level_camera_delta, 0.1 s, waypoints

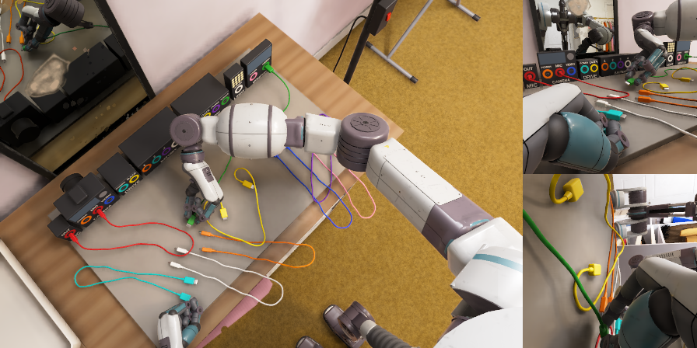R -191 1048 218, -46 64 -62, 79 -3 -62, 0, tips 18 43 152, 29 72 156, 9 54 88. L -187 1101 -29, 31 81 50, 53 28 -80, 0, tips 48 -79 126, 30 -53 80, 8 -49 80. Base. Camera 1095, 0 95 31, 100 0 0

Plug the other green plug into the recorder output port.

R507482514500513500499t507511497i497486495m500500496 L501510500501500497500t499499499i500500500m500501502 B500500500
